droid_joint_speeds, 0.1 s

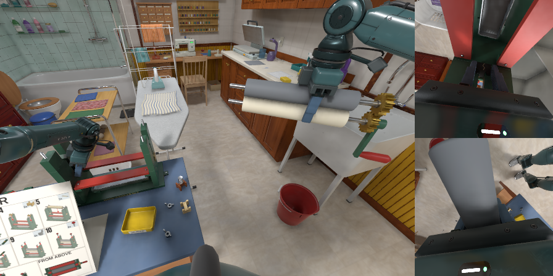R joints 111 46 -93 85 104 -104 -31, 501 -272 407, 0 0 -100, -94 34 0, 48. L joints 87 38 -123 46 -94 75 -61, 551 505 124, -13 46 -88, -96 -27 0, 33. Torso joints 498. Base. Camera 117 -2 624, 78 -1 -62, -1 -100 0

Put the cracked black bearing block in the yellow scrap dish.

[0.00, 0.01, 0.00, 0.02, 0.00, 0.00, 0.01, 0.66, 0.17, 0.09, -0.01, 0.19, -0.03, 0.11, 0.04, 1.00, 0.001, 0.000, 0.000, 0.00]
